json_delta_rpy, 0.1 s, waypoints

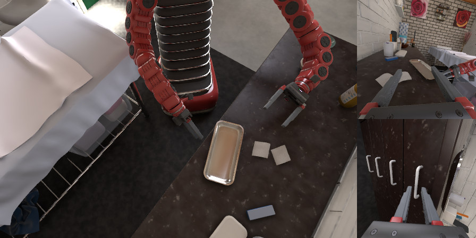R 649 -31 96, 65 49 -59, 42 42 81, 26. L 656 249 243, 61 -79 -7, -75 -61 25, 80. Camera 918 -109 941, -39 0 -92, 12 99 -5

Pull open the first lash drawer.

{"right": {"position": {"x": 26.8, "y": 18.8, "z": -25.3}, "rotation": {"roll": -0.2, "pitch": 0.0, "yaw": -0.1}}, "left": {"position": {"x": 0.5, "y": 0.0, "z": -0.6}}}
